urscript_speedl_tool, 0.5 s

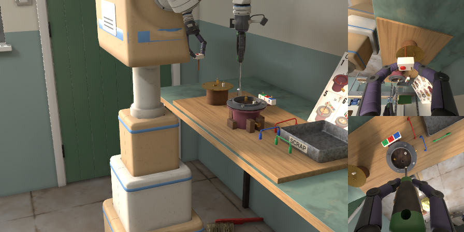R 228 311 1466, 0 100 0, -11 0 -99, 20, tips 0 -18 146, 0 19 146. L 101 373 1842, 29 88 -38, 80 0 60, 31, tips 0 24 146, 0 -23 146. Base. Camera 591, 0 34 94, 100 1 0

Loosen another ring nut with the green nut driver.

speedl(in_tool([-0.015, -0.032, 0.001, 0.00, -0.02, 2.04]), a=5) # right
rq_move(245) # right
set_thumb([0.000, 0.000, 0.000]) # right
set_index([0.000, 0.000, 0.000]) # right
speedl(in_tool([0.000, 0.000, 0.000, 0.00, 0.00, 0.00]), a=5) # left
rq_move(223) # left
set_thumb([0.000, 0.000, 0.000]) # left
set_index([0.000, 0.000, 0.000]) # left
set_base([0.000, 0.000, 0.000])
